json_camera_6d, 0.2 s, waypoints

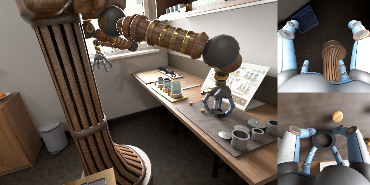R 508 116 956, 12 91 39, 59 -38 71, 81, tips 0 -50 179, 51 0 180, 0 51 179, -51 0 180. L -400 -258 1632, 11 91 40, 80 -32 50, 195, tips 0 110 179, 110 0 179, 0 -110 179, -110 0 179. Base. Camera 570, -12 -91 -39
{"right": {"position": [0.508, 0.116, 0.956], "rotation": [-0.801, -0.148, 0.580, 0.586, -0.384, 0.713], "gripper": 0.081, "thumb": [0.000, -0.050, 0.179], "index": [0.051, 0.000, 0.180], "middle": [0.000, 0.051, 0.179], "ring": [-0.051, 0.000, 0.180]}, "left": {"position": [-0.400, -0.258, 1.632], "rotation": [-0.586, -0.260, 0.767, 0.802, -0.320, 0.504], "gripper": 0.195, "thumb": [0.000, 0.110, 0.179], "index": [0.110, 0.000, 0.179], "middle": [0.000, -0.110, 0.179], "ring": [-0.110, 0.000, 0.179]}, "base": [0.000, 0.000, 0.000]}

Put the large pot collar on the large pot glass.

{"right": {"position": [0.493, 0.081, 0.961], "rotation": [-0.803, -0.147, 0.577, 0.585, -0.380, 0.717], "gripper": 0.065, "thumb": [0.000, -0.039, 0.175], "index": [0.034, 0.000, 0.174], "middle": [0.000, 0.036, 0.174], "ring": [-0.033, 0.000, 0.174]}, "left": {"position": [-0.400, -0.258, 1.632], "rotation": [-0.574, -0.259, 0.777, 0.811, -0.313, 0.494], "gripper": 0.195, "thumb": [0.000, 0.110, 0.179], "index": [0.110, 0.000, 0.179], "middle": [0.000, -0.110, 0.179], "ring": [-0.110, 0.000, 0.179]}, "base": [0.000, 0.000, 0.000]}
